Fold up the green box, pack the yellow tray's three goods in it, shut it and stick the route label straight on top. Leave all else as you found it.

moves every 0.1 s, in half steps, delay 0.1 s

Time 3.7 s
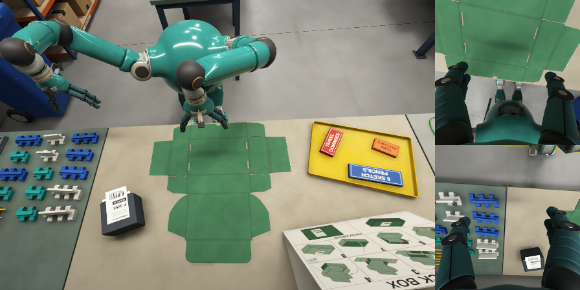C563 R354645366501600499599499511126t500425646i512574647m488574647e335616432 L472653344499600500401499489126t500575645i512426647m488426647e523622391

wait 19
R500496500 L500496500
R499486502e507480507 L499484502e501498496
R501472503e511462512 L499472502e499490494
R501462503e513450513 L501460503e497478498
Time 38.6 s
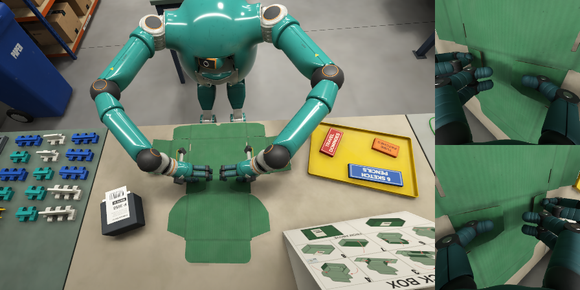C563 R468689307559581499581441500043t500470630i512530631m488530631e390632367 L493688307441581500581559500043t500530630i512470631m488470631e572631366

R478436500501500520500t500498501 L524434497500500478500
R468410500499500526500t500499500e509426501 L530408499499500473500e487426501
R466420511500500529500t500500499e508428506 L533418512500500471500t500500499e493426507
R460454541501500530500e483440518 L540454541501500469500t500499499
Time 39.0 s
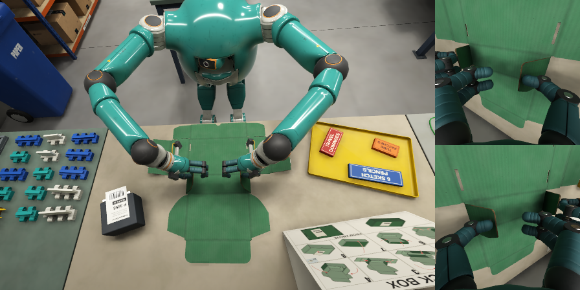C563 R463675307546589500589454500044t500468630i512530631m488530631e391622367 L498674307454589500589546499044t500532630i512470631m488470631e571621366

R455492574500500532500e463450526 L544490573501500469500
R452508588500498532500 L547508587501500469500
R454508590500498529500 L546508589500500471500
R454518590502500523500 L546518589500500478500
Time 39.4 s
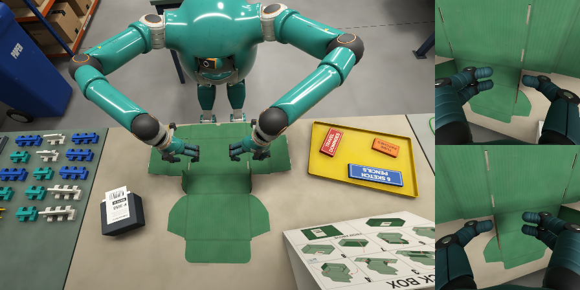C563 R453673323524597499597476500044t500469630i512530631m488530631e385611372 L509672323476597500597524500044t500531630i512470631m488470631e577610372

R453520587502500516500e450484539 L546520586500500486500e549486538
R453524587500500510500e448488542 L547524587502500489500e549486542
R455524588501500506500e447492546 L546526589503500492500
R454526590501500506500 L544526588502500494500
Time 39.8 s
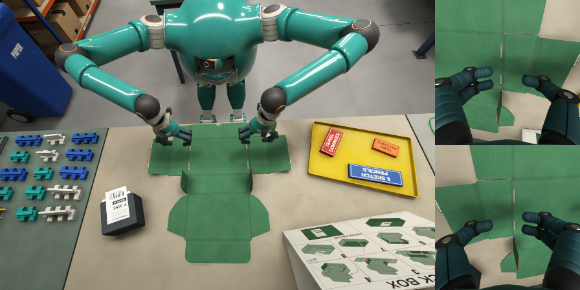C563 R443678342514599499599486500044t500469630i512530631m488530631e374607380 L519677342486599499599514500044t500531630i512470631m488470631e588606380

R457530585503500507500 L542530584502502494500
R468548575 L532548577
R481556560501498503500 L519556561501500498500
R492538533 L509538533501500498500
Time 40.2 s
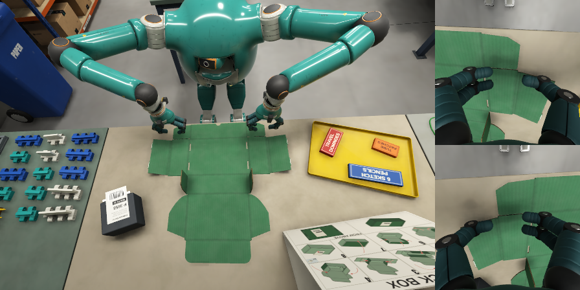C563 R435686359510599500599490500044t500469630i512530631m488530631e364608390 L527685359490599500599510500044t500531630i512470631m488470631e598607389

R498512511502500501500
hold
L498500499
hold
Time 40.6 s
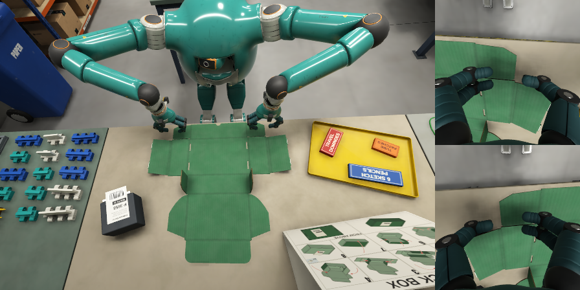C563 R434689362510600500600490500044t500469630i512530631m488530631e363610390 L528688362490600500600510500044t500531630i512470631m488470631e599609390

hold
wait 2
R501514498 L500516500
R504530498 L498532499
R507538497 L497538498
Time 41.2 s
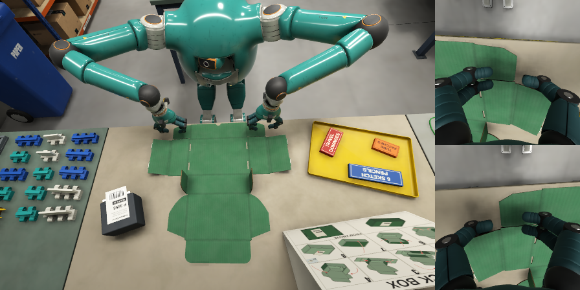C563 R434691362509600500600491500044t500469630i512530631m488530631e363610390 L528691362490600500600510500044t500531630i512470631m488470631e599609389

R508534498 L497534498
R510520500e508504488 L493520500
R513506499e509496490 L487506501
R516504501 L484502499
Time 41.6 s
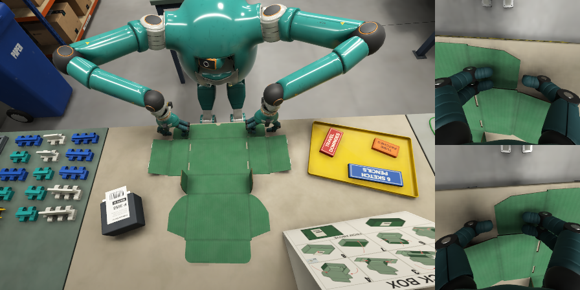C563 R436697361509600500600491500044t500469629i512530631m488530631e365613387 L526696361490600500600510500044t500531629i512470631m488470631e598612387

R517504500 L485502497
R517504500 L484502499
R517502500 L484500499
R514494500t500504501 L486492500
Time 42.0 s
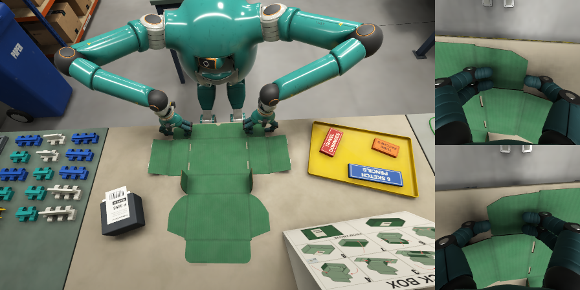C563 R439697361508600500600492500048t500464629i512530631m488530631e367613384 L523696361491600500600509500048t500535629i512470631m488470631e595612384

R510486500t500507501 L488484499t500494500
R510478500t500509500 L491476499t500492499
R510472500t500511498 L490472500t500490498
R512472501t500513497 L487472501t500489497e494480501
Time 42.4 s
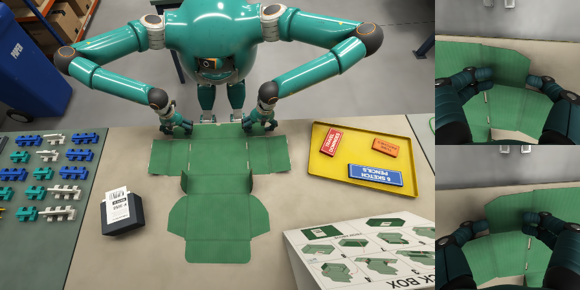C563 R440693361509600500600491500051t500462632i512530631m488530631e368612384 L523693361491600500600509500050t500538632i512470631m488470631e595611384

R514472500t500514496 L486472500t500488496
R519474501t500515495 L483474500t500486496
R522476500t500516495 L478476500t500485495
R526478501t500516494 L476480500t500485495
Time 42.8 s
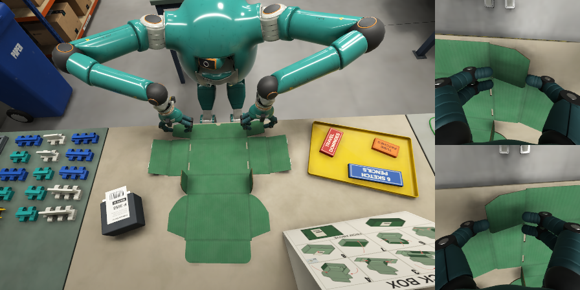C563 R441688361508600500600492499050t500463632i512530631m488530631e368609385 L521687361491600500600509500049t500537631i512470631m488470631e594608385

R529482500t500517494 L474482499t500484495
R532486500t500517494e518488488 L471486500
R533490501500500493500t500516496 L469490499t500486498
R534490499501500481500t500513499 L468490500500500517500
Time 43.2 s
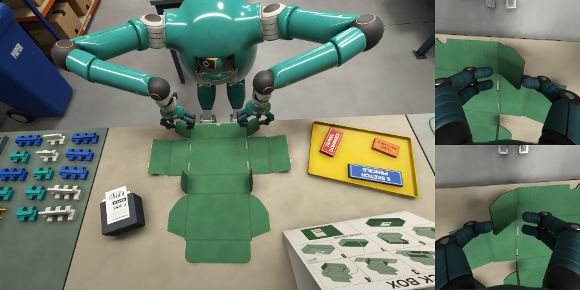C563 R445682361508600499600492499041t500472625i512530631m488530631e371606384 L517681361492600500600508500040t500527625i512470631m488470631e592605383

R532488500501498469500t500507503 L468486500500500532500t500495504
R529488500500498464500t500501506 L471488500501502537500t500500506
R529490500501500462500t500496506 L471490500501502537500t500505506
R529500500501500467500t500492507 L471500500501500534500t500508506
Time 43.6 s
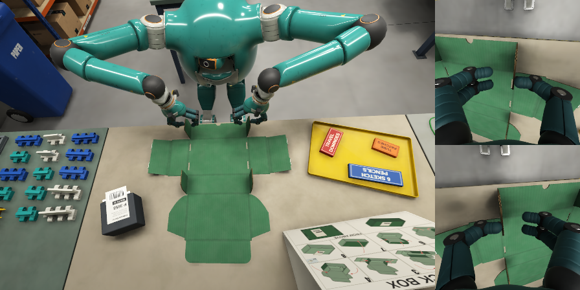C563 R452678361529596500596471500030t500483624i512530631m488530631e367608386 L510678361471596500596529499031t500518625i512470631m488470631e595607386

R530512499500500471500t500489507 L471512500500500529500t500510506
R539518500501500474500t500489505 L464522500500500524500t500511505e502516497
R543520500500500476500t500491503 L457522500500500524500t500508503
R540526501500500478500t500493501e503520488 L458526501500500522500t500506501
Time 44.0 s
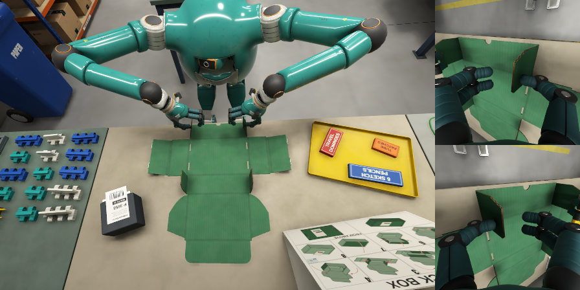C563 R460681361548588500588452500041t500471631i512530631m488530631e364612388 L503680361453588500588547499042t500530631i512470631m488470631e598611388

R536530500501500481500t500495500 L466530501499500519500
R527528499500500486500t500497499 L474528499499500516500t500502499
R517526500501500488500t500499499 L483526500501500513500t500501499
R512520501t500500499 L487520501t500500499
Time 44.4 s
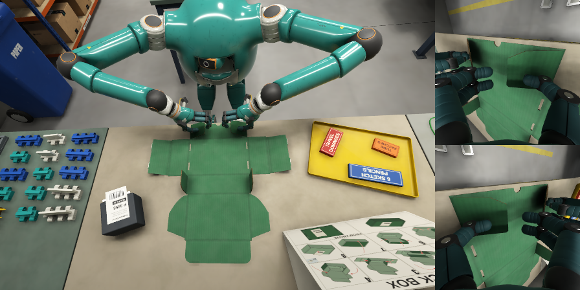C563 R467686361558581500581442500047t500466631i512530631m488530631e365617385 L496686361441581500581559499046t500534631i512470631m488470631e597616385

R509518501499500497500t500501499 L490516500t500499499
L496510499
R503508499t500502500 Lt500498499
Rt500502500
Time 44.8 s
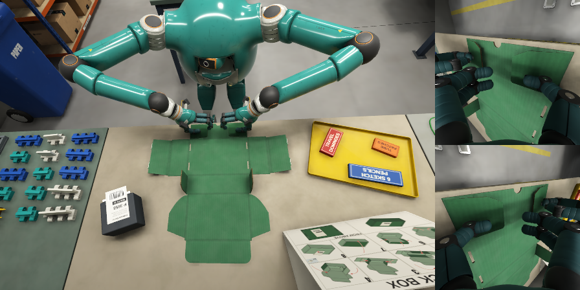C563 R468688361560580500580440500046t500466629i512530631m488530631e366619384 L494688361440580500580560500046t500533630i512470631m488470631e596618384

hold
R500500500501500498500t500502500 L502500501500500500500t500498500
R491470499500500507500t500503501 L522480500500500493500
R478436500499500519500 L546458500500500486500
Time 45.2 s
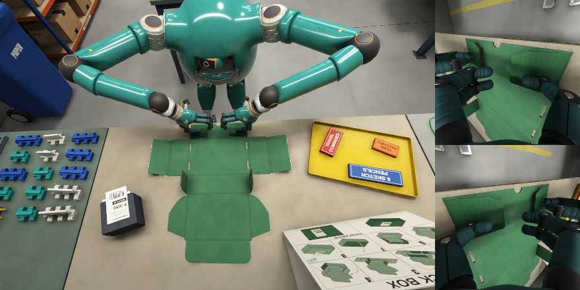C563 R468688361558581500581442499044t500468629i512530631m488530631e366619384 L495688362442581500581558500044t500531629i512470631m488470631e596618384

R473418501499500526500e507436512 L560444500498500482500
R476422500501498527500t500500499 L557448502501500481500
R492454487497486522500 L534468506503500488500
R512488479496472517500 L512492511507500497500
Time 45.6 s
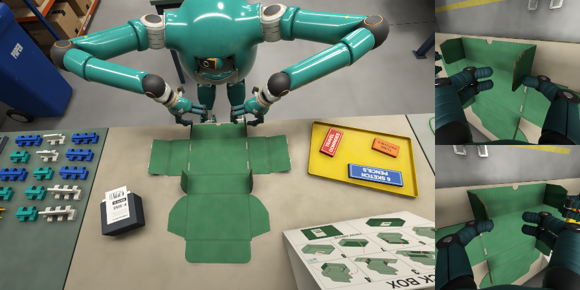C563 R463672361543590500590457501043t500470630i512530631m488530631e367608386 L507677362452588500588548500043t500531629i512470631m488470631e601611391

R522504474495464514500t500499500 L504504512506500502500
R523504472494464513500 L503504514506500502500
R522506474493464514500 L502504516506500502500
R524504475491464513500 L502504516508500503500
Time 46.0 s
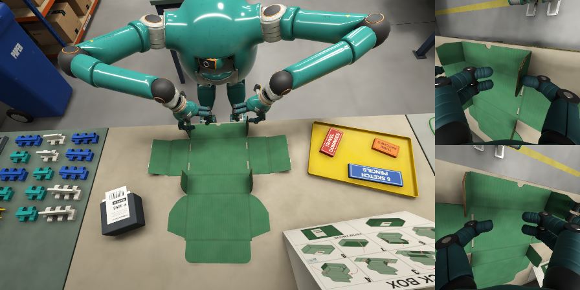C563 R467672355532595506591468526044t500469629i512530631m488530631e377608378 L508677365452588504588548502043t500531629i512470631m488470631e602611393

R524504475492466512500 L503504514507500504500
R522506474494466513500e552498473 L503504514505500503500
R522506474494466513500e556494475 L502504516506500502500
R521506476494466513500 L502504516506500502500
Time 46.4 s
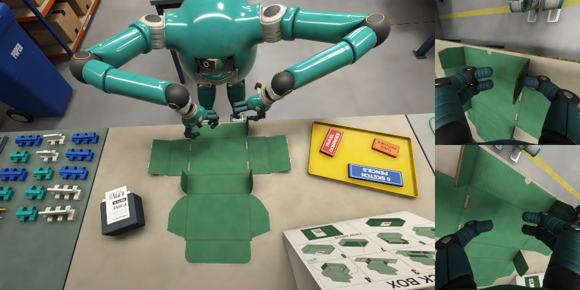C563 R472674350520598508583478551044t500469629i512530631m488530631e388608371 L508678368450586508587550504043t500531629i512470631m488470631e604612394

R521506476492464512500 L502504516506500502500
R520510477493464510500 L504504515508500503500
R520512477494464508500 L503504514508500503500
R517514478494464508500 L503504514506500502500
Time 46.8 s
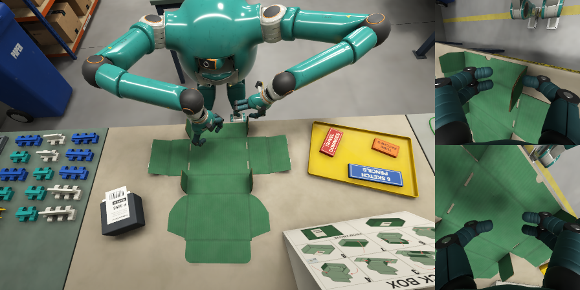C563 R476675345510599508568487572044t500469629i512530631m488530631e399609367 L509679371448585512586551507043t500531629i512470631m488470631e605613395

R515516478494464506500 L502504516506500502500e504498505
R515516478492464504500 L502504516506498502500e501494506
R513518480493462503500e527510492 L500506514505498503500
R512520482495462504500e526508493 L497506515505500503500
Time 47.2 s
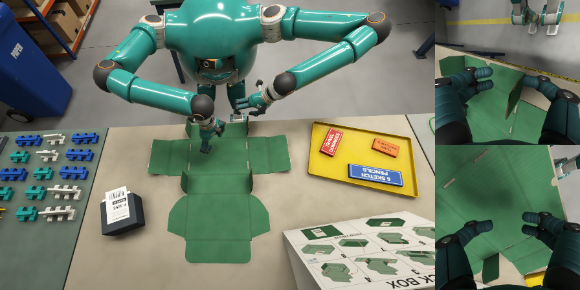C563 R479679340504600505546494589044t500469629i512530631m488530631e406611364 L509680375447583516585552510043t500531629i512470631m488470631e605612396

R512518479494462501500e523508494 L495506511506500502500
R511522481494462501500 L492508509
R511524481494464501500 L489508505502500501500
R511524481496466502500 L488506504
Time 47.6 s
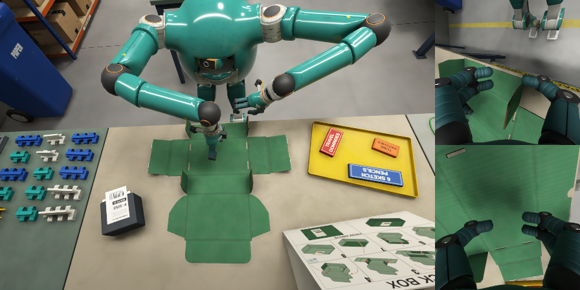C563 R481683336501600502518498598044t500469629i512530631m488530631e411614363 L508681377446582518584553512043t500531629i512470631m488470631e605613396

R509542487497472501500 L489506502
R506558492497482501500 L488506499
R502554497 L488506499
R501540498 L487506501
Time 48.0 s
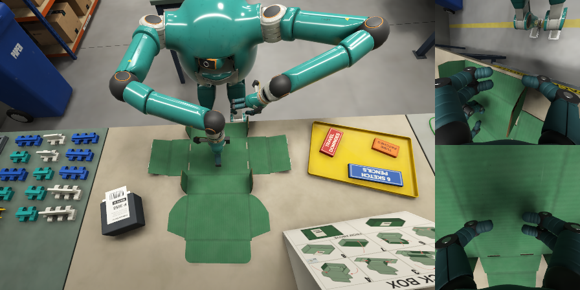C563 R483693333500600500501500600044t500469629i512530631m488530631e415620361 L505683377446582518584553512043t500531629i512470631m488470631e604613394

R500532500e500510500 L487506501
R500530500 L488506499
R500528500500500500500 L494504498502500501500
hold
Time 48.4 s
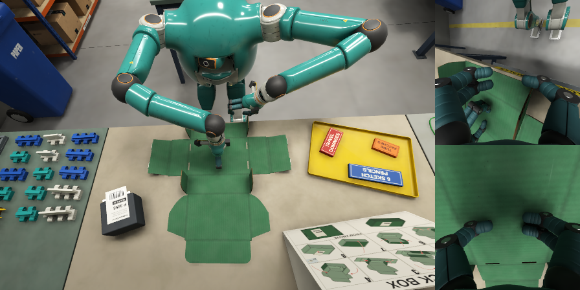C563 R483697333500600500501500600044t500469628i512530629m488530629e415622361 L502684378446582518584553511043t500531629i512470631m488470631e602614391

hold
Rt500500502i500500503m500500503
hold
Rt500500503
Ri500500504m500500504 L501500496
L502500494
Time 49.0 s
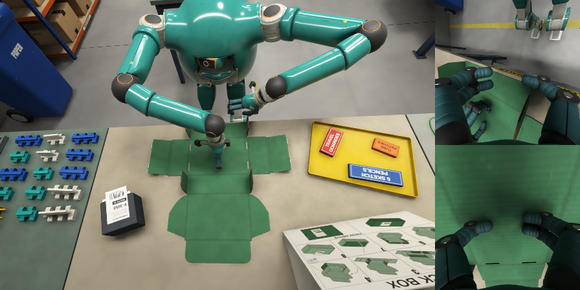C563 R483697333500600500501500600044t500469628i512530629m488530629e415622361 L502684378445582519584553512043t500531629i512470631m488470631e602614391

Rt500500503
Ri500501504m500501504
hold
hold
L501500488
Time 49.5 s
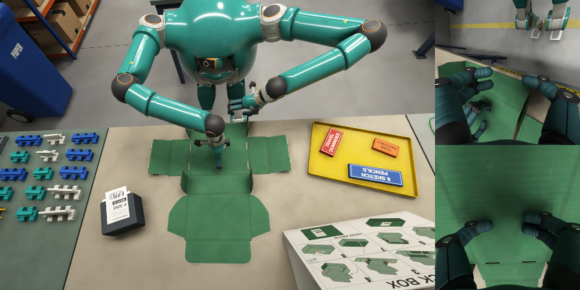C563 R483696333500600500501500600044t500469630i512530630m488530630e415622361 L502684378445582519584553512043t500531629i512470631m488470631e602614391

R499530502 L501500481
L500500478
L500496476498500499500
L500484471494500498500
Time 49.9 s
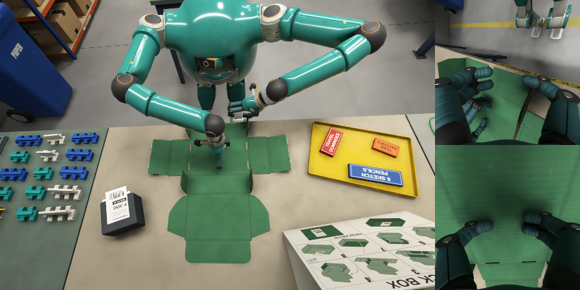C563 R483696333501600500501500600044t500469630i512530630m488530630e415622361 L502684374445582519584553512043t500531629i512470631m488470631e601615390

L499472466490500500500
L500470461487500501500
Rm500502503 L502472458487500501500t500501500
Ri500502504 L501474455487500501500
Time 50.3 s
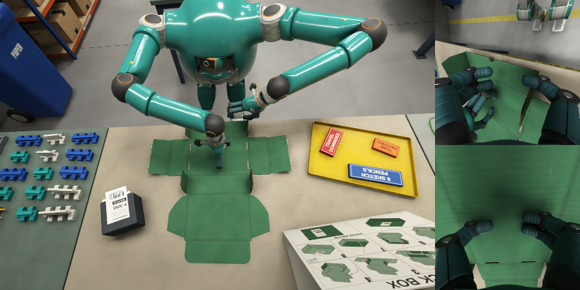C563 R483696333501600499501501600043t500469630i512529630m488529630e415622361 L502678369446583513584554508043t500531629i512470631m488470631e601613390

L501480452486500500500
Ri500503504m500503503 L499486451486502500500
L500492450486502500500t500501501
Rm500504504 L500498450487502501500
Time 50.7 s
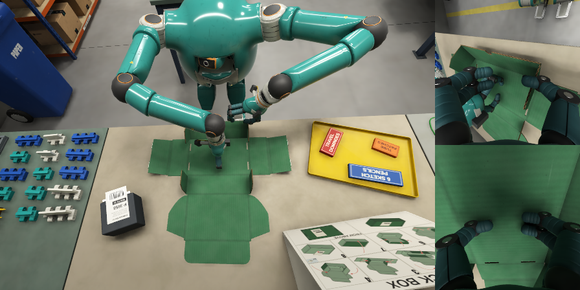C563 R483696333501600499501501600043t500469630i512529630m488529630e415622361 L502673360446584505584554504043t500530629i512470631m488470631e600611390

L500502450487502501500
Rm500504503 L499510451487502501500t500503502
Ri500504503m500505503 L500510457487500501500e493500493
L499490473
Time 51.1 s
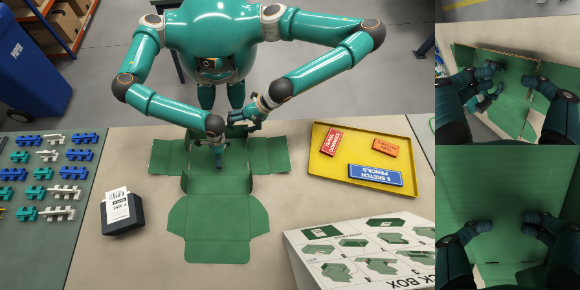C563 R483696333501600500501500600043t500469630i512529630m488529631e415622361 L502673351446584498584554498042t500529629i512470631m488470631e598612388

L494464491t500504502
Ri500504504 L490450500
L491450503t500501500
R498530503m500505503 L494470501t500499499
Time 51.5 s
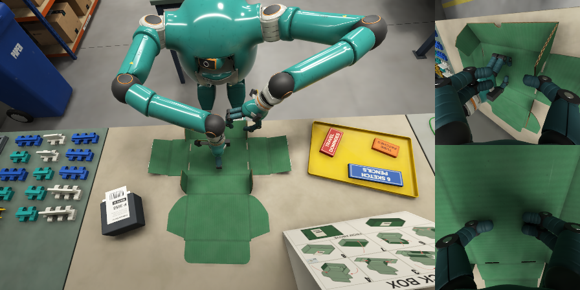C563 R483696333501600500501500600043t500469630i512530630m488530630e415622361 L501665349446584496584554497046t500533631i512470631m488470631e597609388

Ri500504504 Lt500498499
Rt500499501 L499500497
hold
hold
